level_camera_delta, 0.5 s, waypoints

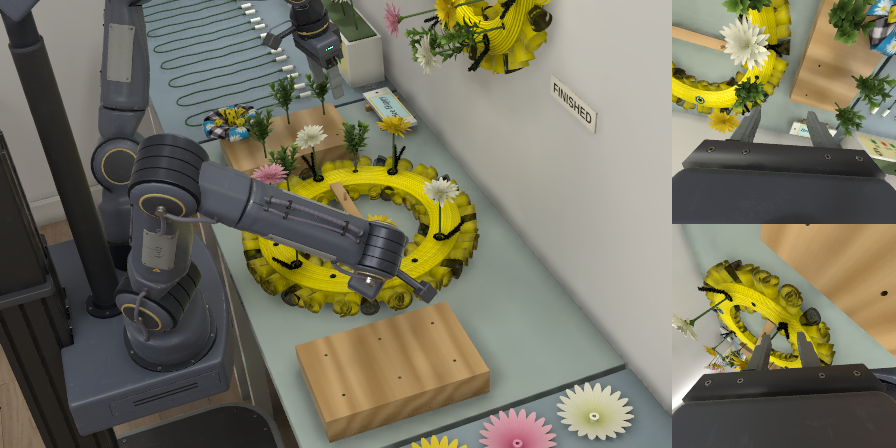R -34 1032 1207, -3 74 67, -57 54 -62, 37. L -108 925 1647, 12 99 7, -49 0 87, 66. Base. Camera 1136, -6 61 79, 99 10 0

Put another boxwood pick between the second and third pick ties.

R500500501 L468534654500444500500 B500500500
